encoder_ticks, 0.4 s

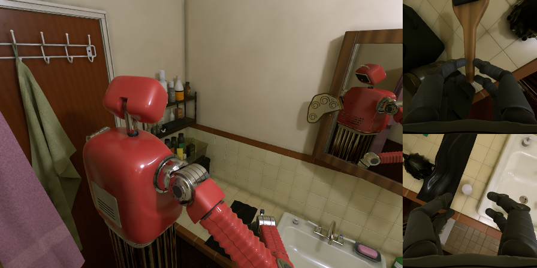R joints -6 60 -24 107 -132 41 -86, 427 -363 228, 49 23 -84, 43 -91 0, 64, tips 18 -40 147, 18 40 146, -18 40 147, -18 -40 147. L joints 15 7 -24 88 1 -85 68, 513 166 193, 31 9 -95, -67 -68 -28, 9, tips 18 12 146, 18 -13 146, -18 -16 147, -18 16 146. Torso joints 760. Camera -362 -559 1106, 74 54 -39, 59 -80 2
1978,2726,1774,3268,545,2517,1073,64,18,-40,147,18,40,146,-18,40,147,-18,-40,147,2218,2129,1772,3051,2057,1085,2820,9,18,12,146,18,-13,146,-18,-16,147,-18,16,146,760

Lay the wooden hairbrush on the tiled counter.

1978,2726,1774,3268,544,2517,1074,65,18,-40,147,18,41,146,-18,40,147,-18,-41,147,2193,2160,1761,2955,2107,1208,2764,0,18,-1,140,18,4,138,-18,4,138,-18,1,140,760
